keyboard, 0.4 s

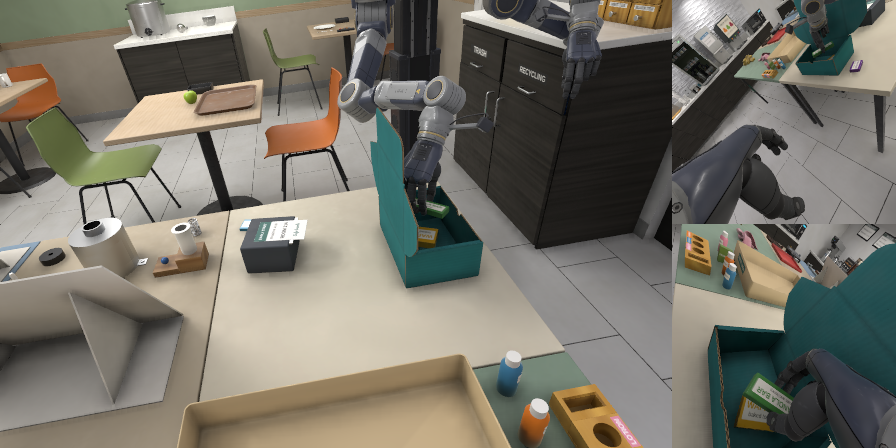R 143 478 734, -1 100 -2, -60 -2 -80, 29, tips 15 15 124, 24 60 126, 6 59 126, -10 43 56, -22 42 51. L 590 364 1076, -1 100 0, 30 0 95, 70, tips 15 -4 125, 24 -89 126, 6 -89 125, -10 -40 66, -21 -40 59. Base. Camera 1363, -6 57 82, 99 11 0

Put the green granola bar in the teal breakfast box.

R> f51 s1 x14
